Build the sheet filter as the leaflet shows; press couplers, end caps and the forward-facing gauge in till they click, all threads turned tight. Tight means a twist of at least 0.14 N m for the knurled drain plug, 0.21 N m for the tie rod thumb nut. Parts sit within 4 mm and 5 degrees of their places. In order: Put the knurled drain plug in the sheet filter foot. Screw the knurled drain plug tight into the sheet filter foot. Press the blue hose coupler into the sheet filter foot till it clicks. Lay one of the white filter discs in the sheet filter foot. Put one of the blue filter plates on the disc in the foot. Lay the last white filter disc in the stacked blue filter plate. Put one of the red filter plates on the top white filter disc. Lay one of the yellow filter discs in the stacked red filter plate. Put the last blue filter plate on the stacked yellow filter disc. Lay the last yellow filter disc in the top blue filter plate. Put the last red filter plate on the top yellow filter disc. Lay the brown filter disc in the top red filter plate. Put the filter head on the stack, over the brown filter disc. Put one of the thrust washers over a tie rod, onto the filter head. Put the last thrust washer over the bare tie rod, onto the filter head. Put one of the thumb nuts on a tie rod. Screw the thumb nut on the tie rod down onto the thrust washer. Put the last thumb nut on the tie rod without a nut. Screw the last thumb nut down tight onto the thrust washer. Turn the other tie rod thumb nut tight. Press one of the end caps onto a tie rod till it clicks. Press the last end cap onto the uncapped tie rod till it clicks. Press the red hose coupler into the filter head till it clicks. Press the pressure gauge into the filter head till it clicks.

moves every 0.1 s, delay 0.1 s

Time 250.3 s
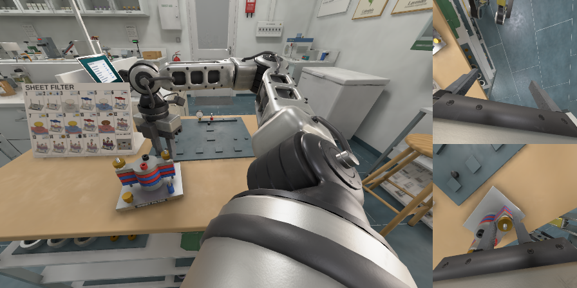C536 R458575332500600500597500476037e528522349 L388516221500600500452500412110e409494160 E438536

R500501500500445500500
R500500500500445500500
R500500500500445500500e500500500
R501500500500446500500
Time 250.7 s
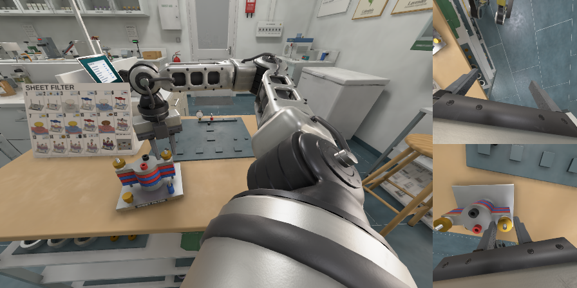C536 R458576332500600500584500554037e528524349 L388516221500600500452500412110e409494160 E438536

R500500500500446500500
R500500500500445500500
R500500500500445500500e500500500
R500500500500445500500
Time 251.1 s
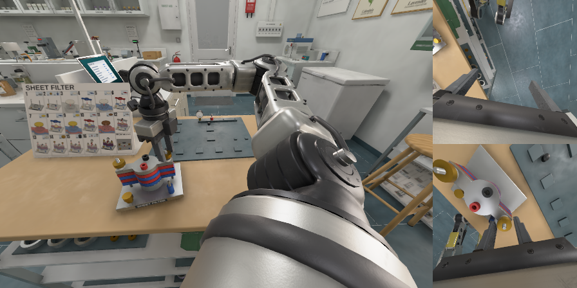C536 R458576332500600500519500598037e528524349 L388516221500600500452500412110e409494160 E438536

R500500500500445500500
R500500500500445500500
R500500500500446500500e501499500
R500500500500446500500
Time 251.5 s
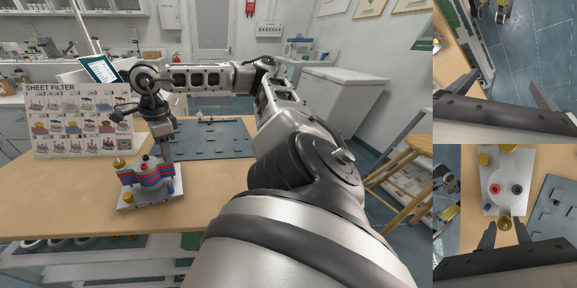C536 R458576332500600500441500581037e528525349 L388516221500600500452500412110e409494160 E438536

R500500500500445500500
R500500500500445500500
R500500500500445500500
R500500500500445500500e501500500
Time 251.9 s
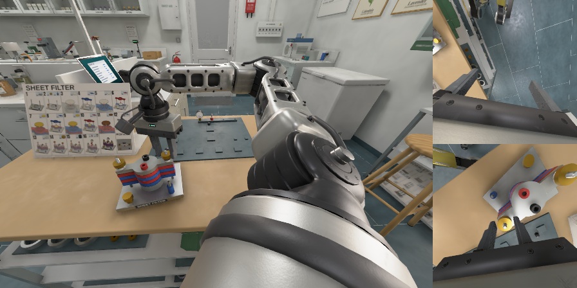C536 R458576332500600500401500513037e528526349 L388516221500600500452500412110e409494160 E438536

R500500500500446500500
R500500500500446500500
R500500500500445499500
R500500500500445499500e499499500
